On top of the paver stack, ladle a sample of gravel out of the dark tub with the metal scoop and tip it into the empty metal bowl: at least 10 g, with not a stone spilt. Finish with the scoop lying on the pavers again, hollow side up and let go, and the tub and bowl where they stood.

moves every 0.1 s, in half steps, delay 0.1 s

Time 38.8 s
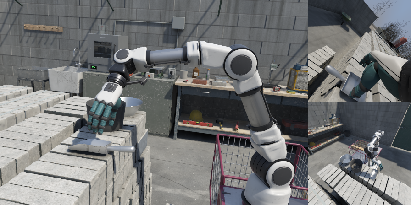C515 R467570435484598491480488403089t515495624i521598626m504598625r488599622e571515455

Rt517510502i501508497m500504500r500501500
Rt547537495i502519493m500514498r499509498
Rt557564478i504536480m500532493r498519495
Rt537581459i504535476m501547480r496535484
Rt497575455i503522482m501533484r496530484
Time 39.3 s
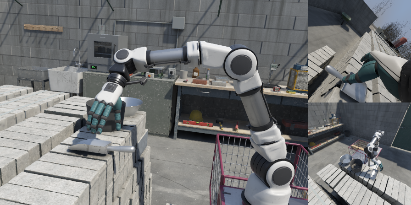C515 R467570435484598491480488403069t570541614i524626613m504623622r486613619e571515455

Rt480549469m500516488r497524483
Rt486520487i501503496m500507493r499508494
Rt494505497i500494505m500502498r500501499
Rt501499501i498472514m500483510r501489508
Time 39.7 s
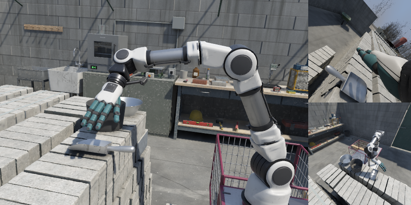C515 R467570435484598491480488403029t560601576i526640600m504651605r483641602e571515455

Rt501497503i497451510m500454515r502467513
Rt504495504i498452501m500445505r503449506
Rt505495502i499469492m500456495r503452496
Rt503497501r502473493
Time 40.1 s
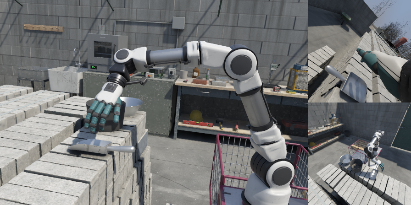C515 R467570435484598491480488403000t563597579i523585608m504593615r486589612e571515455

Rm500491496
Rr500497498
Rr500498498
R509498501497500499500
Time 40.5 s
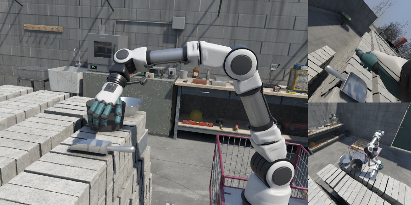C515 R467570435484598491480487403000t564596579i523581605m504584611r487578606e571515455

R515502499495500498500
R528512494490498497500
R541522489485498495500
R552528484480498493500
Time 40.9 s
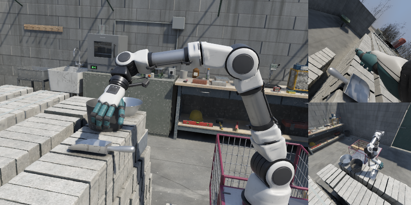C515 R473574432487598483480480404000t564596579i523581605m504584611r487578606e574513456

R556528485477496492500
R554530485477496492500
R548526486480498493500
R535516491487498494500
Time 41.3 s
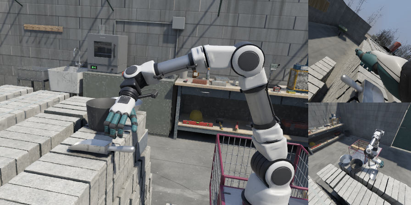C515 R483580428492595468481467407000t564596579i523581605m504584611r487578606e578512457

R522508496492498497500
hold
hold
hold
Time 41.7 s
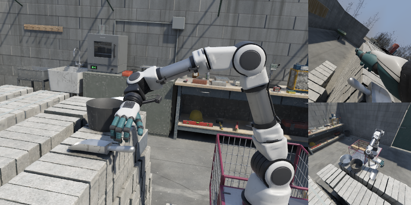C515 R484581428493594466481466408000t564596579i523581605m504584611r487578606e578511458

R501502504
R500510504
R498524507
R497538510
R497546510
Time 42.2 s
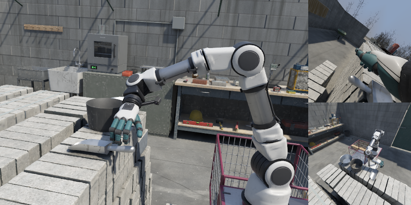C515 R484585429494594466481466408000t564596579i523581605m504584611r487578606e576512458

R499550509
R501548508
R504540509
R506526515
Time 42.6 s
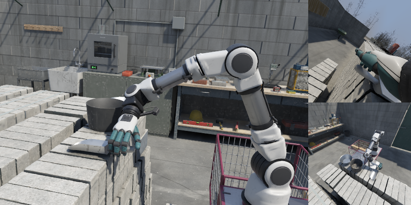C515 R483595430494594466481466408000t564596579i523581605m504584611r487578606e572514458

R507516523
R509508529
R508504527
R506500521
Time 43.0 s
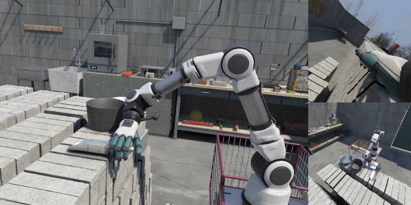C515 R484599435493594466481466408000t564596579i523581605m504584611r487578606e571515459

R505498513
hold
hold
Ri499487493m501486492r501487492
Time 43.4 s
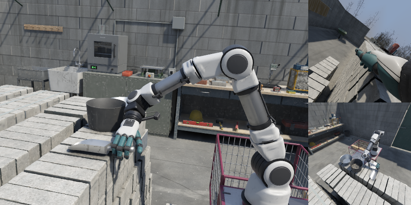C515 R485599436494594466481466408000t564596579i523581605m504584611r487578606e571515460

hold
Ri500488492m500486492r501487492
Ri500490491m500488490r500489490
Ri500491491m500490490r500490490
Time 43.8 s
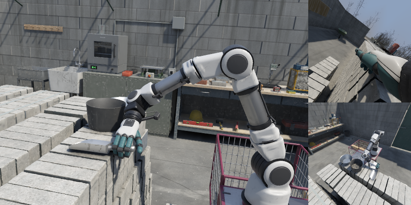C515 R485599436494594466481466408000t564596579i523567597m505568602r488564597e571515460

Ri500492490m500492489r500492489
Ri500493490m500493489r500494489
Ri500500501m500493489r500494489
Rm500493488r500494489
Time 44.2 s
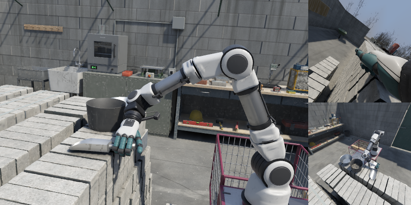C515 R485599436494594466481466408000t564596579i522556584m505557587r488553582e571515460

Rm500494488r500498498
Ri500499499m500500499r501500500
Rm500500499r500500499
Ri500498497m500500498r500499498
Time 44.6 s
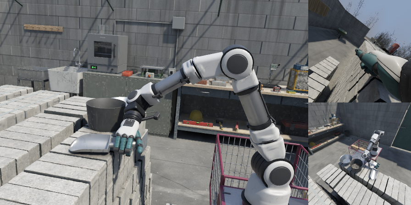C515 R485599436494594466481466408000t564596579i522558588m505551578r488550577e570515460

Rt498501500i500497496m500499497r500499498
Rt496502500m500500497r500499498
Ri500498497m500499497r500499497
Rt498501500i500498497
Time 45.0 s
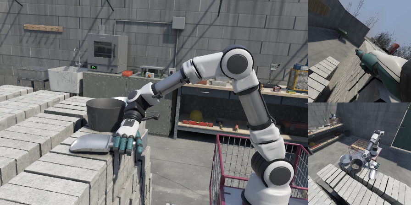C515 R485599436494594466481466408000t562597579i522555584m505550576r488549574e570515460

Rt502499500i500498497m500499497r500499497
Ri500498496
Rm500500497r500500498
Ri500499497m500500497r500500497
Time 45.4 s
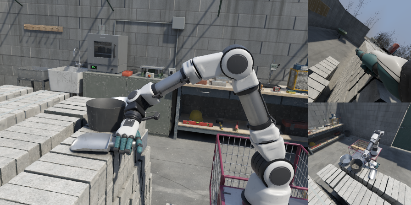C515 R485599436494594466481466408000t564596579i522552579m505548573r488548571e570515460

Ri500499497m500500497
Ri500499497m500500497
Ri500499497m500500497r500500498
Ri500499497m500500497r500500498
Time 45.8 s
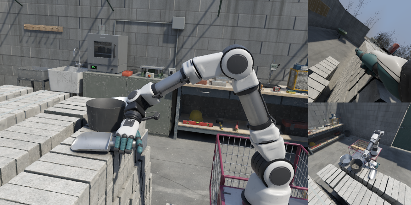C515 R485599436494594466481466408000t564596579i522551576m505547571r488548568e570515460

R501494502i500499497m500500497r500500498
R501492502i500499497m500500497r500500498
R503488501m500500497r500500498
R504486499i500499497m500500497r500500498
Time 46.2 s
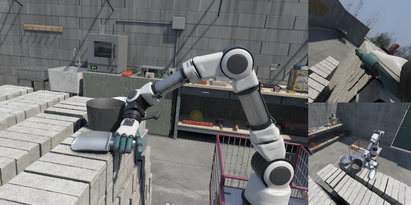C515 R484599436494594466481466408000t565596579i522550574m505546568r488547566e571515460

R504484499m500500497r500500498
R502482499i500499497m500500497r500500498
R502482499m500500497
R502482499m500501498
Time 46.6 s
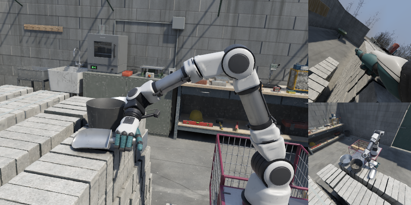C515 R484596436494594466481466408000t565595579i522549573m505545567r488546565e572514460

R502480499i500500497m500501498
R502476499r499500498
R502472499i500500497m500501497
R503466501501500502500i500499496m500501496r500500497
